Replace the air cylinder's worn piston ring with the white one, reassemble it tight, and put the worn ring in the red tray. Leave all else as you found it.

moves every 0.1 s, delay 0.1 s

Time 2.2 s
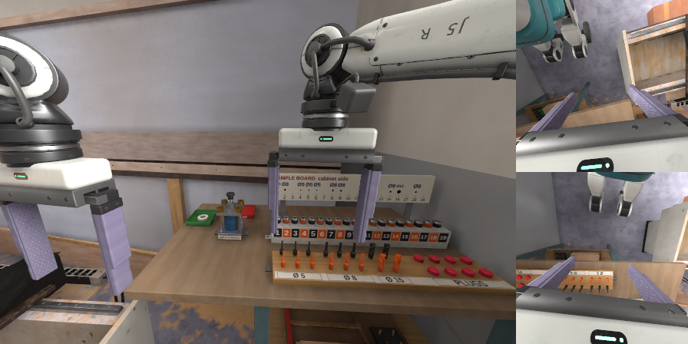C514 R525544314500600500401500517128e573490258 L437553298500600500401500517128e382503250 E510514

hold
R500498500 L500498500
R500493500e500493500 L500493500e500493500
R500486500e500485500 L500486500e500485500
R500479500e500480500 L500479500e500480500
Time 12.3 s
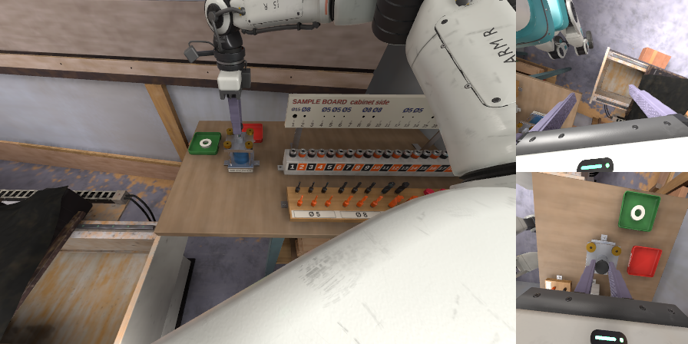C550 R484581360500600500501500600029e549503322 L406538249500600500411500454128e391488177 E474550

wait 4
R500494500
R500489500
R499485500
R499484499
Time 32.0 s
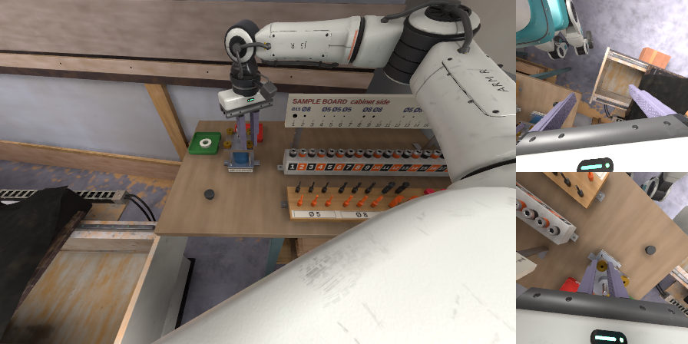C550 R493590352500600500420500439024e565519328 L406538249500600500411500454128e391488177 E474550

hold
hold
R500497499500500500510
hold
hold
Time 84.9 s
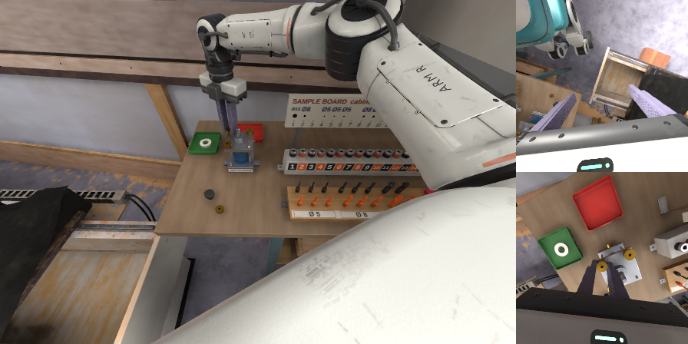C550 R476590369500600500593500465024e536515324 L406538249500600500411500454128e391488177 E474550

R500499500500447500500
R500499500500446500500
R500499500500446500500
R500499500500447500500
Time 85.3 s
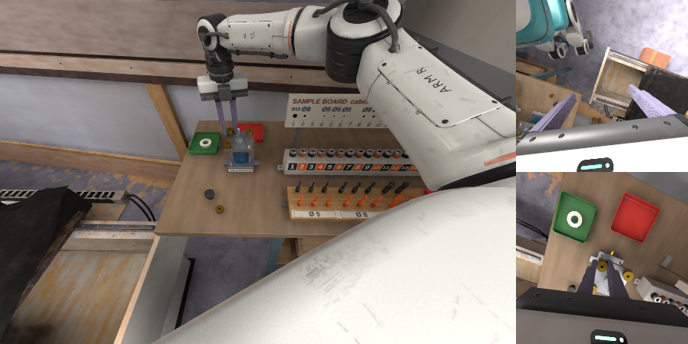C550 R476590369500600500590500543024e537517325 L406538249500600500411500454128e391488177 E474550

R500499500500447500500
R500498500500447500500
R500498500500447500500
R500498500500447500500
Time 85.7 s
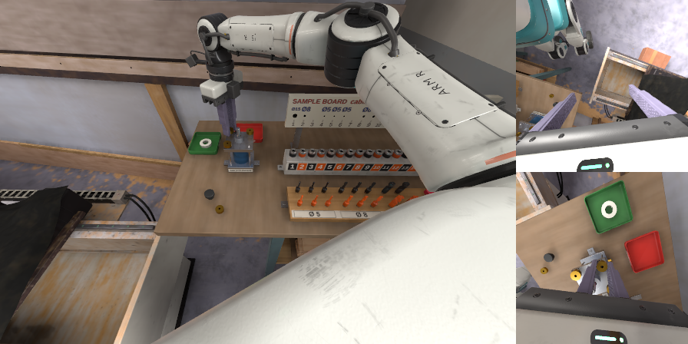C550 R476590368500600500532500595024e538519325 L406538249500600500411500454128e391488177 E474550

R500498500500447500500
R500498500500447500500e499499500
R500498500500446500500
R500498500500446500500
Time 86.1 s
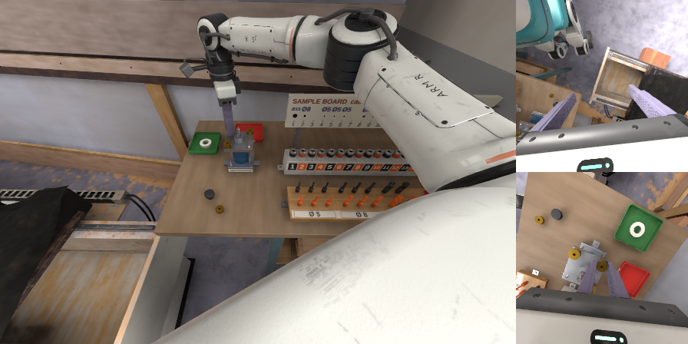C550 R476590369500600500454500589024e538520325 L406538249500600500411500454128e391488177 E474550

R500498500500447500500
R500498500500447500500
R500498500500447500500
R500498500501447500500
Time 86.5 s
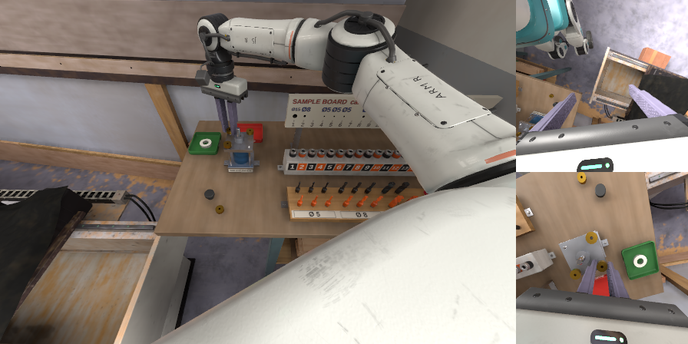C550 R476590369500600500404500528024e538522326 L406538249500600500411500454128e391488177 E474550

R500497500500447500500
R500497500500450500500
R500497500500469500500
R500497500501489500500
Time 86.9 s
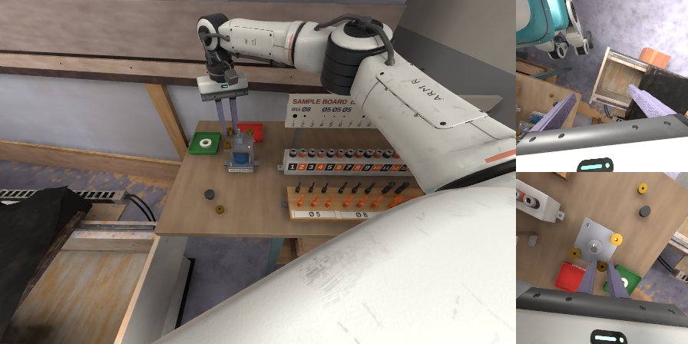C550 R476590369500600500411500454024e538523326 L406538249500600500411500454128e391488177 E474550

hold
R500497500500500500500
hold
hold
